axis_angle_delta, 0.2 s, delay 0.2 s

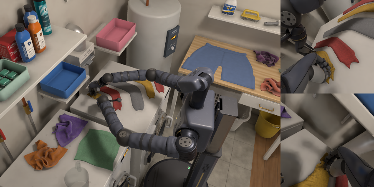R 736 -259 865, 3 -1 -100, 98 -18 3, 0, tips 16 44 121, 21 57 125, 4 56 124, -12 53 122, -28 55 109. L 618 -156 866, 1 -3 -100, -38 93 -3, 0, tips 16 -44 122, 21 -58 125, 4 -56 124, -12 -53 122, -28 -55 109. Base. Camera 204 974 2224, 11 -70 -71, -98 -21 6

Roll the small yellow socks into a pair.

right position: -0.4 -0.1 1.7; thumb: 0.1 0.8 -0.3; index: -0.1 -0.8 -0.2; middle: 0.0 -0.2 -0.1; ring: 0.0 0.1 0.0; little: 0.0 0.1 0.0
left position: -0.4 0.0 1.7; rotation: 0.96 0.09 0.27 0.1; thumb: 0.1 -1.0 -0.4; index: 0.0 0.9 -0.3; middle: 0.0 0.1 0.0; ring: 0.0 -0.1 0.0; little: 0.0 0.0 0.0
